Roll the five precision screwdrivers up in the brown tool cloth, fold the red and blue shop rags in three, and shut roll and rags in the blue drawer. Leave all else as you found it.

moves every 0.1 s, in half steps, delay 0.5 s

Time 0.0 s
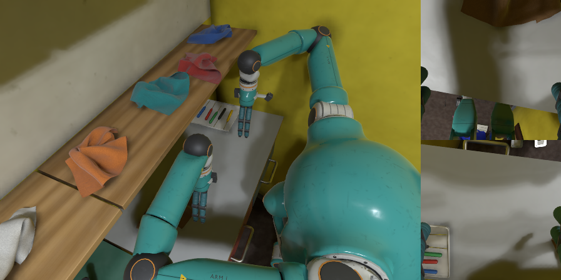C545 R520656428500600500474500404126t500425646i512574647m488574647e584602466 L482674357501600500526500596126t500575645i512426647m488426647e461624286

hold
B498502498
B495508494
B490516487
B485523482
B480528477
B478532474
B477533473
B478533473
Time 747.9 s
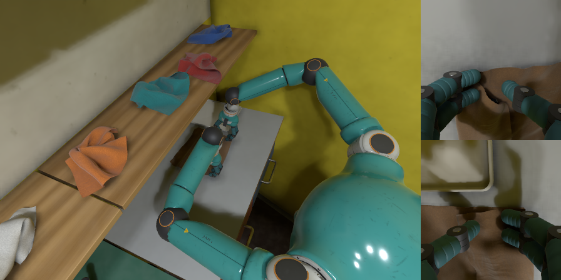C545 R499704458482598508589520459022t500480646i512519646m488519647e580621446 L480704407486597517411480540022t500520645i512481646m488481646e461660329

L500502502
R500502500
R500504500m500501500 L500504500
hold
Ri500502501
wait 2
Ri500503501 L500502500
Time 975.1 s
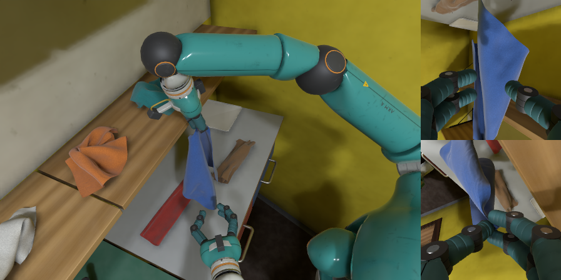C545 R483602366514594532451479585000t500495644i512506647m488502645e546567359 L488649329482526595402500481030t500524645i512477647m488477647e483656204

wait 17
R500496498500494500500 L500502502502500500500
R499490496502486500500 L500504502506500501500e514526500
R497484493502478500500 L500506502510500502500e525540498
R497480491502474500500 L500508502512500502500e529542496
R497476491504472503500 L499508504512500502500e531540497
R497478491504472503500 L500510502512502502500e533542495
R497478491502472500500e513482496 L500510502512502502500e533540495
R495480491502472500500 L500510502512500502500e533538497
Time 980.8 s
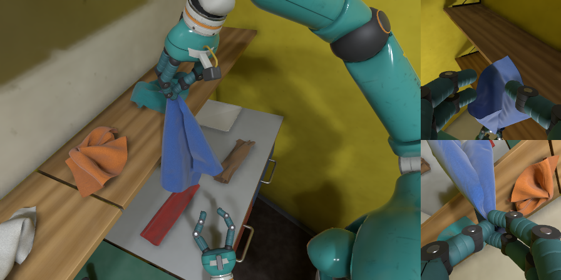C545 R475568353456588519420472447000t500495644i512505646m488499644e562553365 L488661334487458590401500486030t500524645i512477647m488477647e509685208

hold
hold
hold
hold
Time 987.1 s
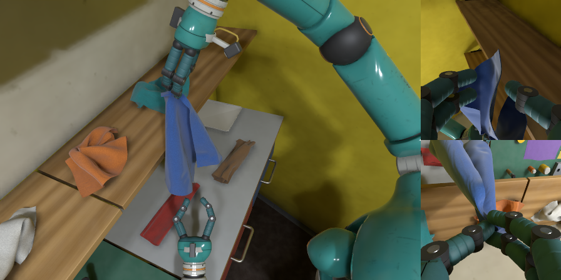C545 R476567353454588485475472407000t500495644i512504646m488499644e561560375 L476655340502457590400500503030t500524645i512477647m488477647e487668215

hold
hold
hold
hold
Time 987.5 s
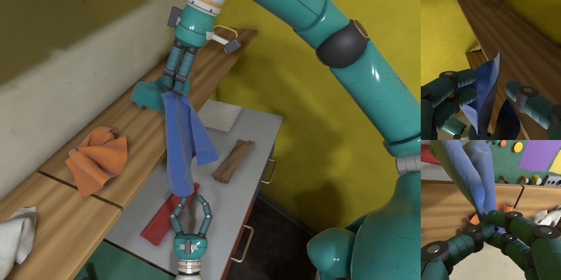C545 R475567353456588480487471405000t500495644i512504646m488499644e560562375 L474654341505457590400500505030t500524645i512477647m488477647e485665217

hold
hold
hold
hold
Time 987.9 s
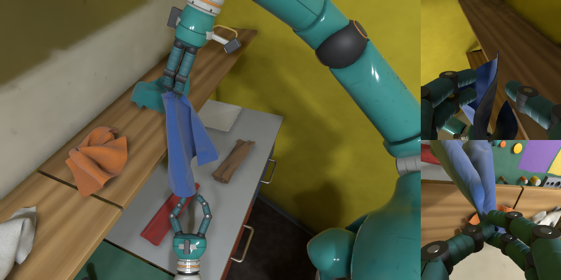C545 R476568353456588479488471405000t500495644i512504646m488499644e560562375 L474654342505457590400500506030t500524645i512477647m488477647e485665217

hold
hold
hold
hold
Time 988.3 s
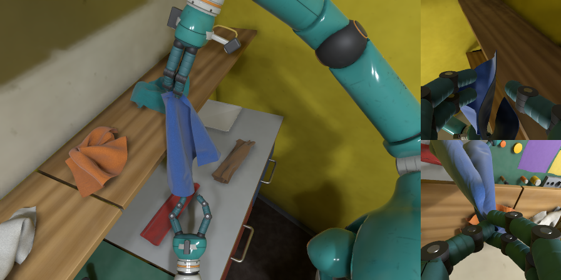C545 R476568353456588479487471405000t500495644i512504646m488499644e560562375 L474654342505457590400500506030t500524645i512477647m488477647e485665217

hold
hold
hold
hold
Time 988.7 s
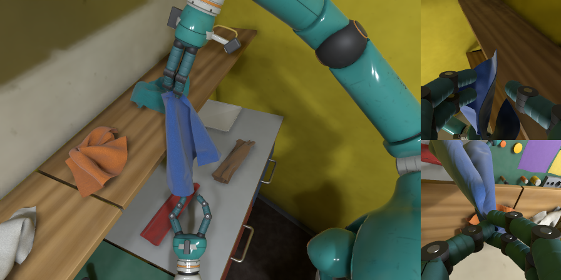C545 R476567353456588479487471405000t500495644i512504646m488499644e560562375 L474654342505457590400500506030t500524645i512477647m488477647e485665217

hold
hold
hold
hold
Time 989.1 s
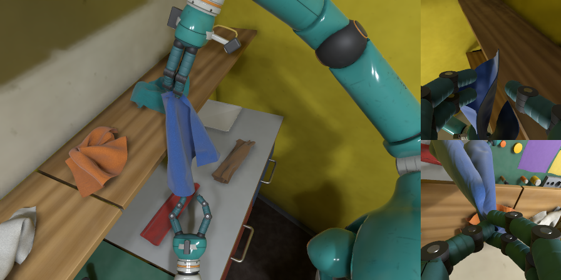C545 R476567353456588479487471405000t500495644i512504646m488499644e560562375 L474654342505457590400500506030t500524645i512477647m488477647e485665217

hold
hold
hold
hold
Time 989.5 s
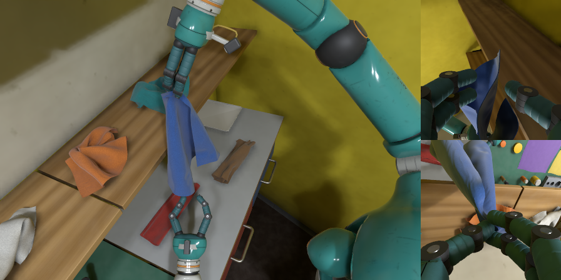C545 R476567353456588479487471405000t500495644i512504646m488499644e560562375 L474654342505457590400500506030t500524645i512477647m488477647e485665217

hold
hold
hold
hold
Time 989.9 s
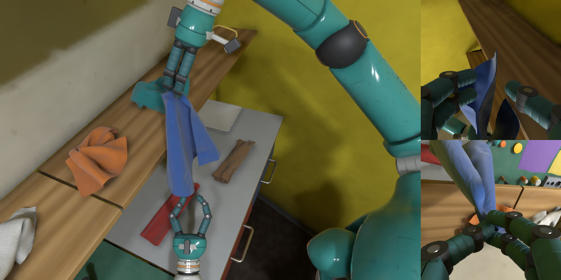C545 R476567353456588479487471405000t500495644i512504646m488499644e560562375 L474654342505457590400500506030t500524645i512477647m488477647e485665217

hold
hold
hold
hold
hold
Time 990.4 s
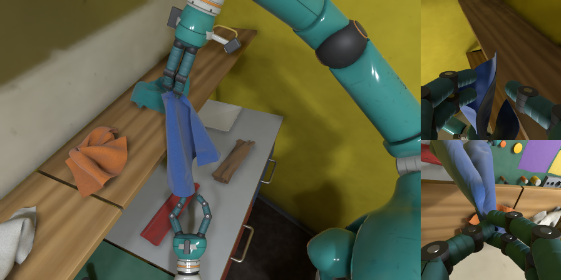C545 R476568353456588479487471405000t500495644i512504646m488499644e560562375 L474654342505457590400500506030t500524645i512477647m488477647e485665217

L499498506504500501500t500499500i500501500m500502500
L498498512508500499500t500495499i500504499m500504499
L497496520512502500500t500497500i500503500m500502500
L496496524514502498500t500496499i500504499m500504499
L494494525514502498500t500500501i500501500m500501500
L494494525514502498500m500499500
L498490526512502500500i500499500m500499500
L500488528510500500500t500501500e498498538
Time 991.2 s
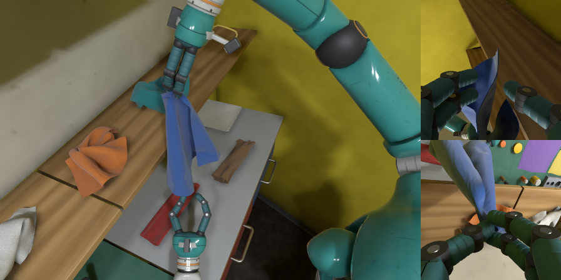C545 R476567353456588479487471405000t500495644i512504646m488499644e560562375 L473654343505453588400500506025t500521645i512479646m488480647e485666219

Re506494501 L500482528e495492534
L501480531
L502482525
L501488516
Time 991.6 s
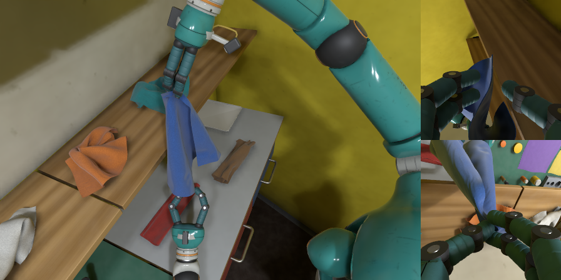C545 R476567353456588480487472405000t500495644i512504646m488499644e560562375 L472652348507444582400500508023t500521646i512481646m488481646e485668229

L501494508
hold
hold
hold
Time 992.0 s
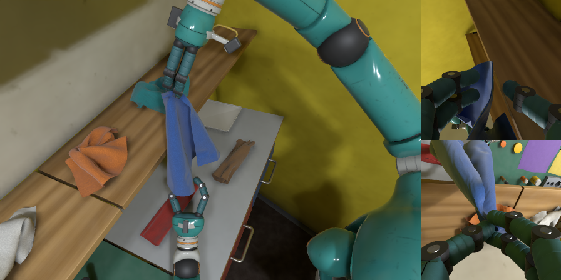C545 R476567353456588480487472405000t500495644i512504646m488499644e560561375 L472648355507441580400500508024t500521646i512480646m488480646e484667236

Lt500495500i500504500m500504500
hold
Lt500495500i500504500m500504500
Lt500495500i500504500m500504500
Lt500495500i500504500m500504500
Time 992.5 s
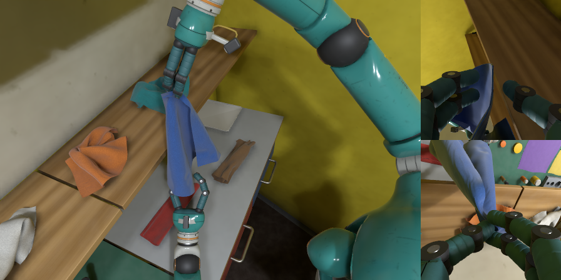C545 R476567353456588479487471405000t500495644i512504646m488499644e560561375 L472647356506441581400500508024t500521646i512480646m488480646e484666238

Lt500495500i500504500m500504500
Lt500495500i500504500m500505500
Lt500495500i500504500m500505500
Lt500495500i500504500m500505500
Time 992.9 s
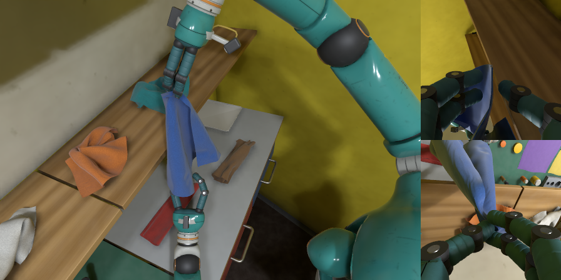C545 R476567353456588479487471405000t500495644i512504646m488499644e560561375 L472647356506441581400500508015t500516646i512484646m488484646e484666238

Lt500496500i500504500m500505500
Lt500495500i500504500m500505500
Lt500494500i500505500m500505500
Li500505500m500506499
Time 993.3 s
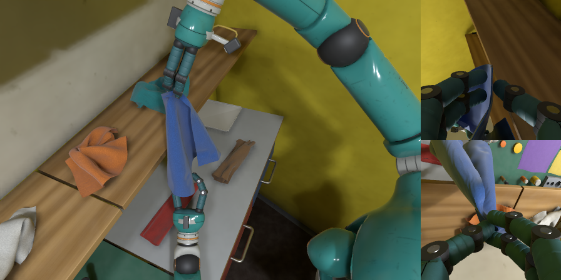C545 R476567353456588479487471405000t500495644i512504646m488499644e560561375 L472647356506441581400500508004t500510646i512489646m488489646e484666238

Lt500498499i500507500m500507499
Lt500498498i500508499
Lt500490496i500506497m500507497
Lt500484493i500509495m500509495
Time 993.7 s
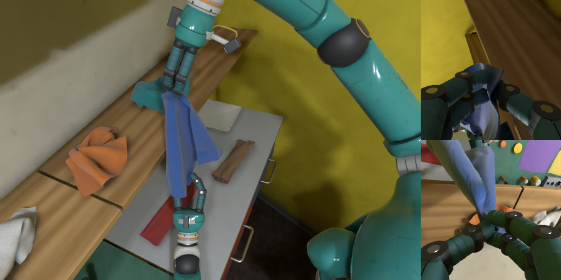C545 R476567353456588479487471405000t500495644i512504646m488499644e560561375 L472647356506441581400500508000t500506647i512492647m488493647e484666238

Lt500480490i500512493m500512493
Lt500482491
hold
Li500513494
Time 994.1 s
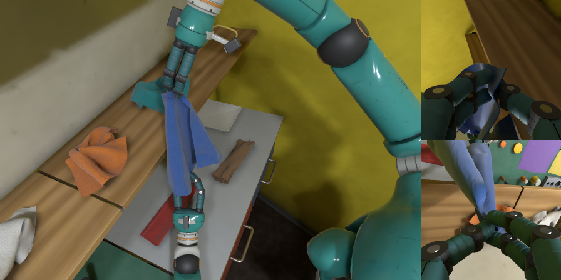C545 R476567353456588479487471405000t500495644i512504646m488499644e560561375 L472647356506441581400500508000t500508648i512495649m488495648e484666238

hold
hold
hold
hold
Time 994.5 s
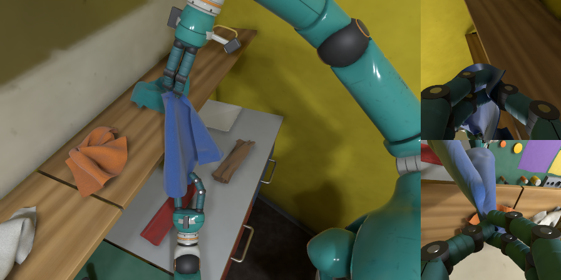C545 R476567353456588479487471405000t500495644i512504646m488499644e560561375 L472647356506441581400500508000t500505647i512493648m488495647e484666238

hold
hold
hold
R504502503504498501500 L499496494496498501500
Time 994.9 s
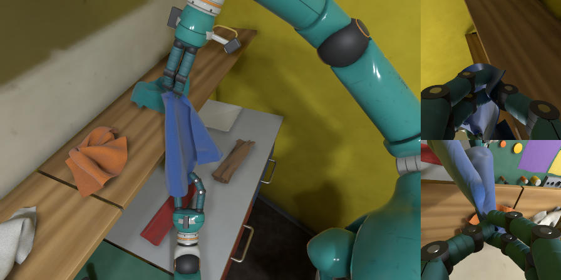C545 R476567353456588479487471405000t500495644i512504646m488499644e560561375 L472647356506441581400500508000t500505647i512493648m488495647e484666238

R505506507508496501500 L498494486489494504500
R508510511512496502500 L499490480483490507500
R510514514514494500500 L500488476478488511500
R514512514516494501500 L498486473478486511500
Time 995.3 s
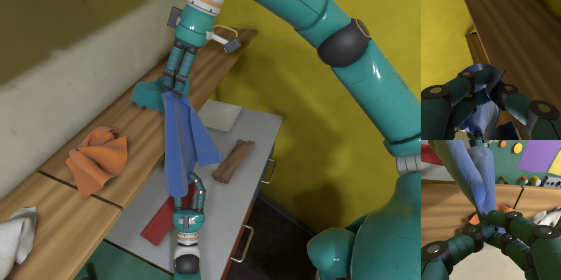C545 R476567353456588479487471405000t500495644i512504646m488499644e560561375 L472647356506441581400500508000t500505647i512493648m488495647e484666238

R512514514518494501500 L498488471478486511500
R512514514518494501500 L500486472478488511500
R512514516516494501500 L500486474476488512500
R512514516516494501500 L500486474476486512500
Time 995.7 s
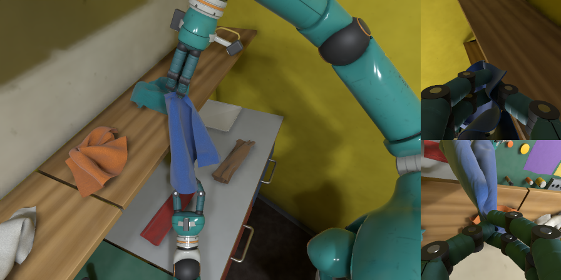C545 R477569355456588484490478403000t500495644i512504646m488499644e562561376 L472646353504449586400497503000t500505647i512493648m488495647e483665232

R512514516516494501500 L500486474478486511500
R512512514516492501500 L500486474478486511500
R512512514518494501500 L500486474478486511500
R512514514518494501500 L500488474478486511500e518518487
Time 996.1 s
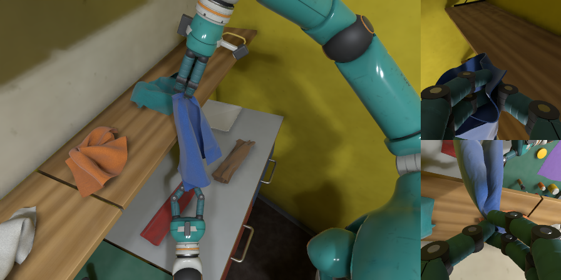C545 R479572359456590494495490401000t500495644i512504646m488499644e565561379 L472643347499465594401488494000t500505647i512493648m488495647e483664220

R512514514516494501500 L500488474476488510500e508506489
R512514516516494501500 L498486473476486510500e503500492
R512514516516494501500 L500488476478486511500e499496496
R512514516516494501500 L500486476478488511500e490488496
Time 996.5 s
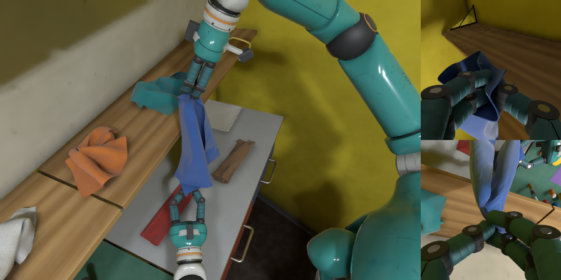C545 R482575362456590502500502400000t500496644i512504646m488499644e567562382 L472641342491481598403478487000t500505647i512493648m488495647e487667213

R512516516516494501500 L500486478478490511500e483476495
R512514514516494501500 L499482484477496515500e471454489
R514514516516494503500 L500480490479506517500e462434484
R515522521512494504500 L501480492479510517500e458426481
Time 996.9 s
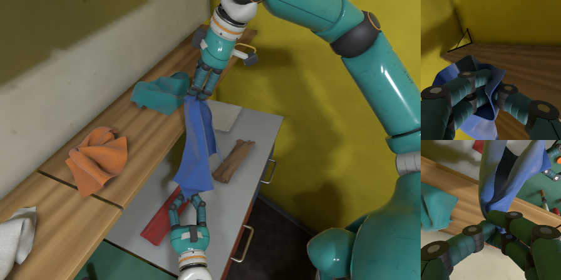C545 R484578366455588511504515401000t500496644i512504646m488499644e571562385 L472638336483497598407468483000t500505647i512493648m488495647e490670211

R518532525505496505500 L501482494479510517500e462424484
R520532527501496506500 L503480494479512517500
R520528527501496506500 L501478494481512517500
R518534527501496504500 L501482492481510517500
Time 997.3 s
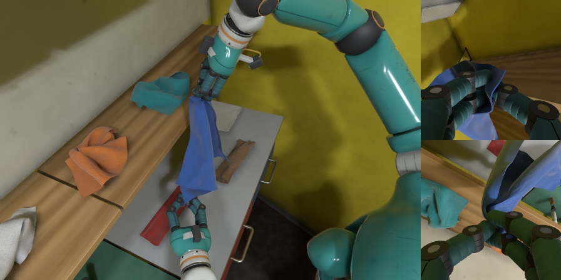C545 R487580369453586520508527404000t500496644i512504646m488500644e574562388 L472635332478510597411456484000t500505647i512494648m488495647e486665209

R518532525503496505500e536518526 L501478492479510519500
R518530525503496505500e539514522 L503480494479510517500
R520532527501496504500 L501478494479512517500
R520534527501496504500 L501480494479512517500
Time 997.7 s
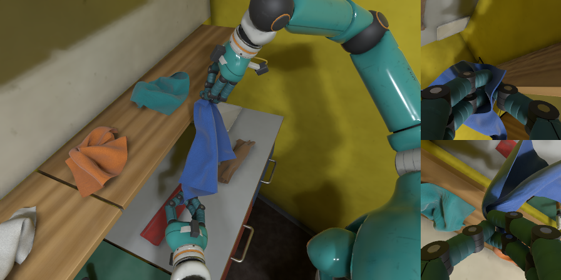C545 R491587375449583522510531405000t500496644i512504646m488500644e581565394 L472631330484523596417444499000t500505647i512494647m488495647e479648206

R518530527503496507500 L501478494481510519500
R518532527503496507500 L503480494481510519500
R518532525501496506500 L503480494479510517500
R517534519501494506500 L501480494479510517500
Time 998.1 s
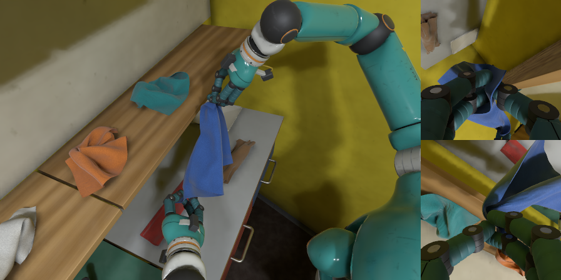C545 R494594380445581522512533406000t500496644i512505646m488500644e588569400 L473627329487535593425435514000t500505647i512494647m488495647e474634205

R513538510499494508500 L501480494479510517500
R508540499499494508500 L501480492479510517500
R505542493496494510500 L503480492481510517500
R504544490496494510500 L503480494481510517500
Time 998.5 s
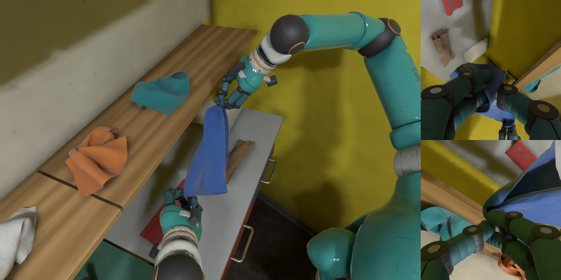C545 R498601386441578521513535407000t500496644i512505646m488500644e596574405 L473623327489547588436429530000t500505647i512494647m488495647e472624207

R502544490496494510500 L503480496479508517500
R502544488494494511500 L502476500476500508500
R504544488494494511500 L501474506476492500500
R504546488496494512500e522512503 L501472508476486496500
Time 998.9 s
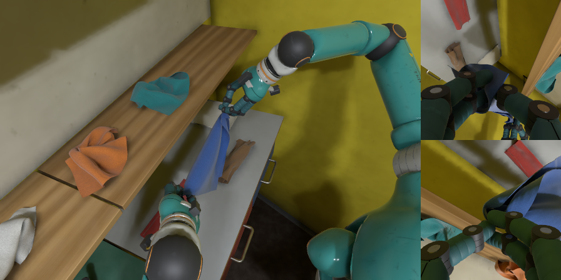C545 R500609387436574518515536408000t500496644i512505646m488500644e604579408 L473619326489558580449427545000t500505647i512494647m488495647e471616210

R504544490496494510500 L501472508476484496500
R502544488496494510500 L501472508476484496500
R504544488496494510500 L501472508476484496500
R504544488496492512500 L501472508476484496500
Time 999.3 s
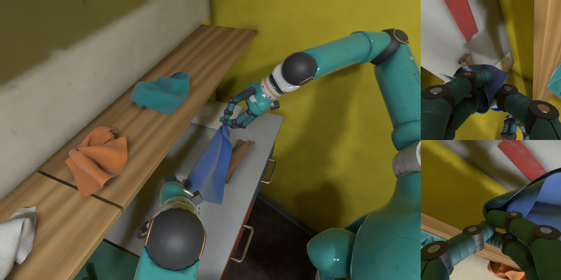C545 R501618385429570513516534407000t500496644i512505646m488500644e608584410 L474615325486569571456432558000t500505647i512494647m488495647e470608216

R504542490496492512500 L501472508476486498500
R501536492497496508500 L501478508480488499500
R501524494497498506500 L501486504488492498500
R501512496 L500494500494496499500
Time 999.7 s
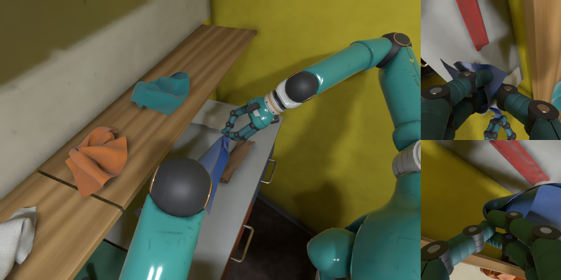C545 R501628382424564508518533407000t500496644i512505646m488500644e612587411 L474609327481581555447444564000t500504647i512494647m488495647e470598228

hold
L500498500
R500500500
hold
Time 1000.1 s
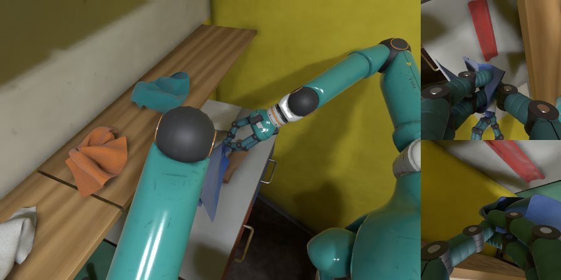C545 R502636380419559503520532407000t500496644i512505646m488500644e615591412 L474604328478589540440455566000t500504647i512494647m488495647e472588240

hold
hold
hold
hold
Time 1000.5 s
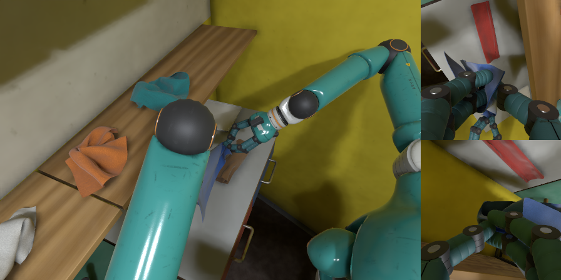C545 R502636380419558503520532407000t500496644i512505646m488500644e615592413 L474604328478590538439457567000t500504647i512494647m488495647e473587241

hold
hold
hold
hold
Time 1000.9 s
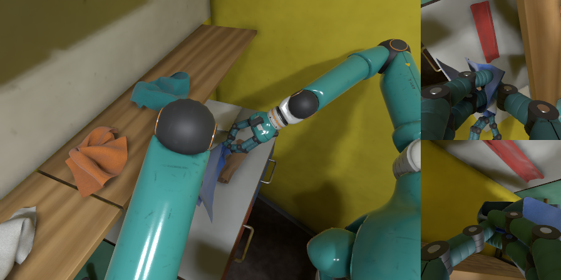C545 R502636380419558503520532407000t500496644i512505646m488500644e615592413 L474604328478590539439456567000t500504647i512494647m488495647e473587241

hold
hold
hold
hold
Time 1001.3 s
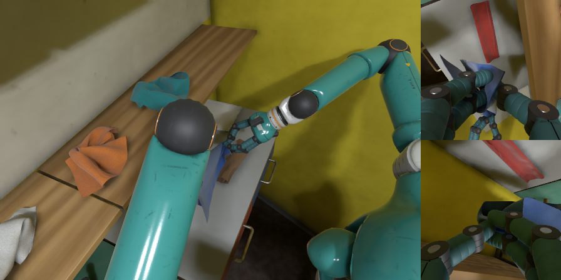C545 R502636380419558503520532407000t500496644i512505646m488500644e615592413 L474604328478590539439456567000t500504647i512494647m488495647e473587241

hold
hold
hold
hold
